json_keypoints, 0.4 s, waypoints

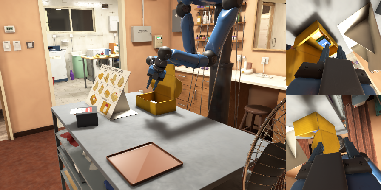R 364 -139 988, 23 82 -53, -96 27 0, 70. L 587 92 1011, 10 -45 -89, 72 -59 38, 28. Base. Camera 1301 1164 1316, -50 -82 -26, -85 53 -3
{"right": {"points": [336.3, -236.8, 1051.6, 407.1, -150.9, 988.2, 320.5, -126.5, 988.2]}, "left": {"points": [575.1, 145.8, 1117.2, 603.9, 77.6, 1019.7, 569.6, 105.6, 1001.7]}, "base": [0.0, 0.0, 0.000]}

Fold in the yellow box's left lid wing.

{"right": {"points": [336.2, -236.9, 1051.7, 407.1, -151.0, 988.2, 320.5, -126.6, 988.3]}, "left": {"points": [575.2, 149.2, 1066.5, 601.6, 92.1, 961.6, 554.4, 98.3, 957.2]}, "base": [0.0, -0.1, 0.000]}
